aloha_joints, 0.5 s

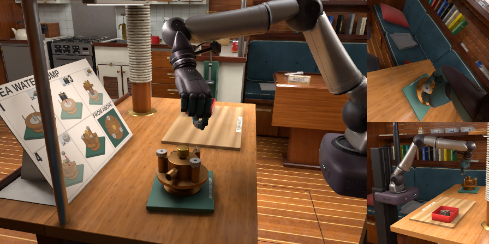R joints -8 37 21 63 23 90 -104, 498 265 158, 0 0 -100, -62 78 0, 9, tips 15 31 124, 16 65 125, 7 45 63, -10 43 56, -22 42 51. Torso joints 580. Base. Camera 342 964 432, 25 -90 -36, -96 -27 1
[-0.138, 0.644, 0.365, 1.102, 0.409, 1.578, -1.821, 0.09, 0.015, 0.031, 0.124, 0.016, 0.065, 0.125, 0.007, 0.045, 0.063, -0.010, 0.043, 0.056, -0.022, 0.042, 0.051, 0.580, 0.000, 0.000, 0.000]

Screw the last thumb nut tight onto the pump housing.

[-0.224, 0.760, 0.408, 0.958, 0.330, 1.698, -1.925, 0.00, 0.016, 0.041, 0.121, 0.017, 0.055, 0.122, 0.007, 0.045, 0.063, -0.010, 0.043, 0.056, -0.021, 0.042, 0.051, 0.580, 0.000, 0.000, 0.000]
